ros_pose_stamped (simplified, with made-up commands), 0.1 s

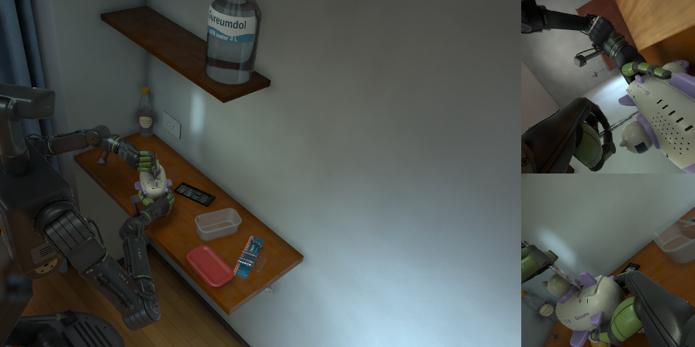R 463 20 81, 44 88 -20, 89 -45 -1, 73, tips 16 3 125, 21 92 126, 4 90 125, -12 85 121, -28 104 102. L 480 27 212, 88 -45 -19, 46 89 2, 0, tips 17 -39 105, 19 -55 107, 6 -45 62, -10 -43 55, -22 -42 50. Base. Camera -292 -1062 1271, 61 49 -62, 71 -70 14
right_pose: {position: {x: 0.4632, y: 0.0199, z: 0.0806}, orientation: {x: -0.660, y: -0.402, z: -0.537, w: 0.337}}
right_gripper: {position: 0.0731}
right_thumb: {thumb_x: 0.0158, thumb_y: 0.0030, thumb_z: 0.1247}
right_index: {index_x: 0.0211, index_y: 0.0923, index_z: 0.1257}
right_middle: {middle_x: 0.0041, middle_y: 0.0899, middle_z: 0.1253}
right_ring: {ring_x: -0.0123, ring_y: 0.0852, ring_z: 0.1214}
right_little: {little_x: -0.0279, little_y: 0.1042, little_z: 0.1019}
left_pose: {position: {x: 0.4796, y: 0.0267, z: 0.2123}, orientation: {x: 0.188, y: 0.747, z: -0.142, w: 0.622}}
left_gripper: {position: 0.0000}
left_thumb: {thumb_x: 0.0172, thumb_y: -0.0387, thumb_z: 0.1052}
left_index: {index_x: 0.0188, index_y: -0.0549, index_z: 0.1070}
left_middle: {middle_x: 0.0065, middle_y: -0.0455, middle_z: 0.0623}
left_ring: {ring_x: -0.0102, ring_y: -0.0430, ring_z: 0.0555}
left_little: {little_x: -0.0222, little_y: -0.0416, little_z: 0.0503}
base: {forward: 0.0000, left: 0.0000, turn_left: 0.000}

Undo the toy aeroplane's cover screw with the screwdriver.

right_pose: {position: {x: 0.4630, y: 0.0202, z: 0.0810}, orientation: {x: -0.660, y: -0.404, z: -0.538, w: 0.336}}
right_gripper: {position: 0.0584}
right_thumb: {thumb_x: 0.0191, thumb_y: 0.0569, thumb_z: 0.1117}
right_index: {index_x: 0.0201, index_y: 0.0553, index_z: 0.1216}
right_middle: {middle_x: 0.0059, middle_y: 0.0698, middle_z: 0.1221}
right_ring: {ring_x: -0.0123, ring_y: 0.0850, ring_z: 0.1214}
right_little: {little_x: -0.0281, little_y: 0.1048, little_z: 0.1013}
left_pose: {position: {x: 0.4799, y: 0.0276, z: 0.2082}, orientation: {x: 0.111, y: 0.764, z: -0.084, w: 0.630}}
left_gripper: {position: 0.0005}
left_thumb: {thumb_x: 0.0227, thumb_y: -0.0649, thumb_z: 0.0860}
left_index: {index_x: 0.0264, index_y: -0.0280, index_z: 0.0799}
left_middle: {middle_x: 0.0065, middle_y: -0.0455, middle_z: 0.0620}
left_ring: {ring_x: -0.0104, ring_y: -0.0430, ring_z: 0.0553}
left_little: {little_x: -0.0217, little_y: -0.0416, little_z: 0.0503}
base: {forward: 0.0000, left: 0.0001, turn_left: 0.000}
